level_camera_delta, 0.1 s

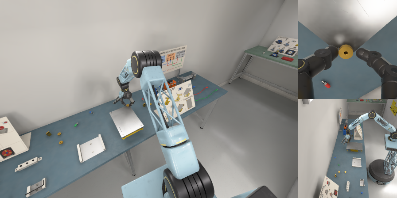R -209 807 803, 0 100 0, -96 0 28, 32, tips 0 -29 176, 30 125 157, 0 27 177, -30 124 157. Base. Camera 929, 0 68 74, 100 0 0

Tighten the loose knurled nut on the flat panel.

R500499499500450500501t500500500i500500500m500499500r500501500 B500500500
